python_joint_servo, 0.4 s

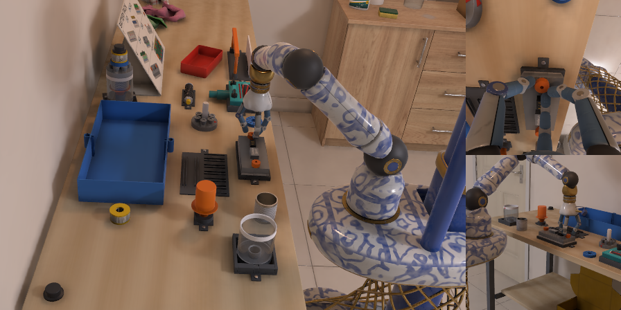R joints -6 47 -72 107 50 65 121, 372 -308 64, 1 -1 -100, -89 45 -1, 24, tips 0 -24 146, 2 15 141, -15 14 146. Torso joints 445. Base. Camera 574 1213 994, -8 -83 -56, -100 3 9
arm.servo_j([-0.110, 0.812, -1.262, 1.876, 0.875, 1.134, 2.120])
arm.gripper.move(0.024)
arm.move_thumb(0.000, -0.024, 0.146)
arm.move_index(0.002, 0.015, 0.141)
arm.move_middle(-0.015, 0.014, 0.146)
torso.move(0.445)
base.move(0.000, 0.000, 0.000)

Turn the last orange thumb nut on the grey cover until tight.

arm.servo_j([-0.168, 0.730, -1.355, 1.839, 0.796, 1.202, 2.166])
arm.gripper.move(0.050)
arm.move_thumb(0.000, -0.033, 0.146)
arm.move_index(0.028, 0.017, 0.147)
arm.move_middle(-0.028, 0.017, 0.147)
